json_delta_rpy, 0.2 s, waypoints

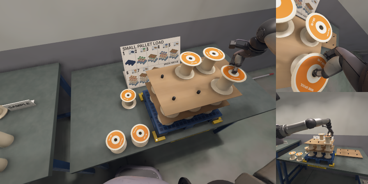R 545 -384 350, -36 5 -93, 89 -29 -36, 24, tips 13 11 105, 17 50 106, 2 46 104, -10 43 102. Base. Camera 122 3 756, 57 4 -82, 7 -100 0

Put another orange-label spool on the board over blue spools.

{"arm": {"position": {"x": 4.3, "y": -2.0, "z": 0.5}, "grip": 0.54, "thumb": {"thumb_x": 0.0, "thumb_y": -9.6, "thumb_z": -0.5}, "index": {"index_x": 0.0, "index_y": 15.1, "index_z": 0.0}, "middle": {"middle_x": 0.0, "middle_y": 17.0, "middle_z": 1.0}, "ring": {"ring_x": 0.0, "ring_y": 17.6, "ring_z": 1.0}}}
